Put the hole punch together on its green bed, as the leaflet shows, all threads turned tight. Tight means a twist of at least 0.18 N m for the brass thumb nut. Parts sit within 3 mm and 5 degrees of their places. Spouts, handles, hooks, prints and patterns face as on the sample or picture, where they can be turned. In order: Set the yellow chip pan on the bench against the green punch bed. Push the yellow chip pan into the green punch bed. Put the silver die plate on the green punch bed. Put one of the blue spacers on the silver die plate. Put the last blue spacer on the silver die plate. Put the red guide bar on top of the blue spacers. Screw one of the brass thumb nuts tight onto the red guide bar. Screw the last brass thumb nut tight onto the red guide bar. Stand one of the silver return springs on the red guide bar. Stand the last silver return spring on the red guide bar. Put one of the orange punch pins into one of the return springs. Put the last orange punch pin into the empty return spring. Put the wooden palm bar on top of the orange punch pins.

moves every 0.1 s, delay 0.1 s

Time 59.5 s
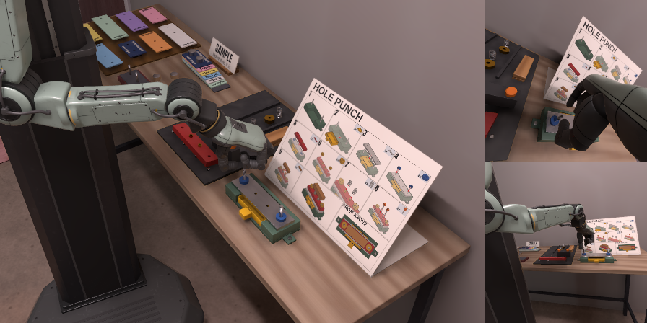C541 R500712490504600501598496519019t522530630i523583633m508552591r486548579e384652478

Rt498464513i507534511m501561552
Rt497471504i506522502m502565533
Ri506507499m501538509
Rt498494499i503503499m501520500
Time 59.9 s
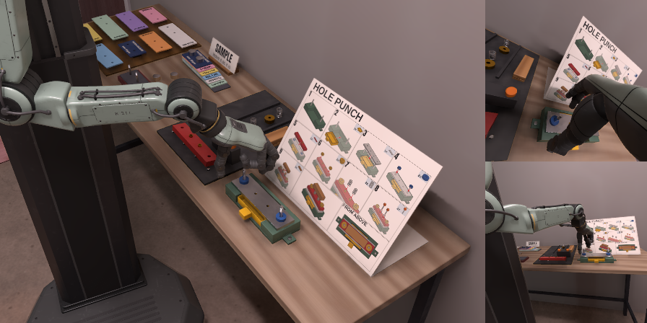C541 R501712490504600501598496519102t521493649i528622650m507606649r486548579e384652478

hold
hold
R496491505500498501500t500506501i500500499m500495500
R490481512499497502500t500510501i500496500m500491500
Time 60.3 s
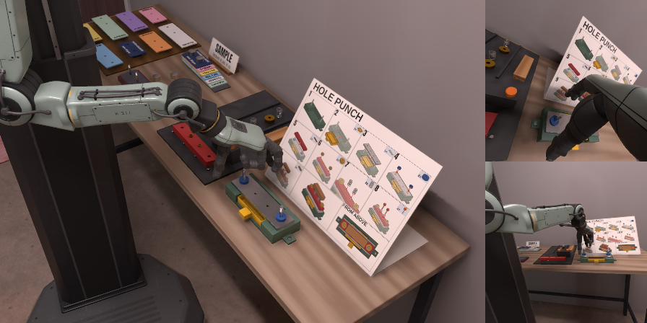C541 R501712490504600501598496519115t519487648i530622650m508626650r486548579e384652478

R482477521499495503500t500512501i500493500m500488501
R475477530499492504500t500511500i501494498m500489500
R469484538499491505500t500511500m500489500
R465493543499491505500t500511500i500496499m500489500
